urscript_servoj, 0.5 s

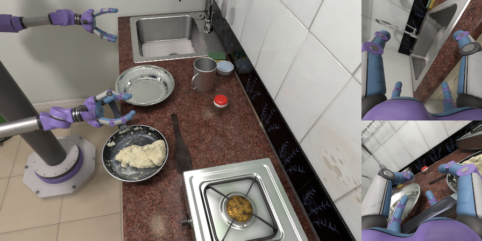R joints -24 23 108 -99 -21 -62, 581 -404 927, 99 -14 6, 3 -23 -97, 61, tips 0 -42 179, 70 0 179, -7 38 185, -71 -4 179. L joints -18 19 112 44 -18 54, 617 284 905, 96 -21 -20, -27 -91 -32, 195, tips 0 110 179, 110 0 179, 0 -110 179, -110 0 179. Camera 581 -1064 1634, 20 59 -78, 95 -31 2
servoj([-0.4266, 0.4058, 1.8936, -1.7226, -0.3738, -1.0737]) # right
rq_move(175) # right
set_thumb([0.000, -0.042, 0.179]) # right
set_index([0.070, 0.000, 0.179]) # right
set_middle([-0.007, 0.038, 0.185]) # right
set_ring([-0.071, -0.004, 0.179]) # right
servoj([-0.3086, 0.3264, 1.9465, 0.7627, -0.3113, 0.9367]) # left
rq_move(0) # left
set_thumb([0.000, 0.110, 0.179]) # left
set_index([0.110, 0.000, 0.179]) # left
set_middle([0.000, -0.110, 0.179]) # left
set_ring([-0.110, 0.000, 0.179]) # left

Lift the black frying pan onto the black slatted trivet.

servoj([-0.4384, 0.4321, 1.9305, -1.4727, -0.3522, -1.2167]) # right
rq_move(160) # right
set_thumb([0.000, -0.053, 0.179]) # right
set_index([0.078, 0.000, 0.179]) # right
set_middle([-0.006, 0.047, 0.183]) # right
set_ring([-0.078, -0.003, 0.179]) # right
